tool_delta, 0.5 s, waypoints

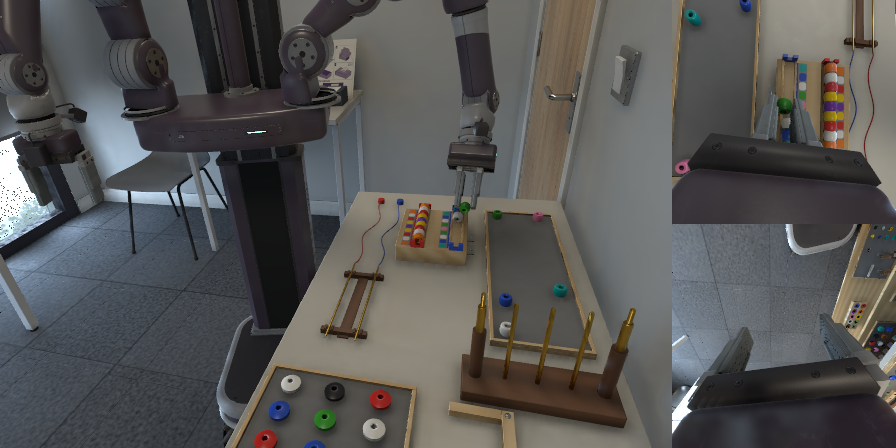R -534 316 739, 0 100 0, 100 0 -3, 94. L 242 424 811, -23 80 -55, -93 -1 38, 21. Base. Camera 519, -4 49 87, 100 8 0

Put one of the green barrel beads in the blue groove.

R500500500 L479515520509517491497 B500500500
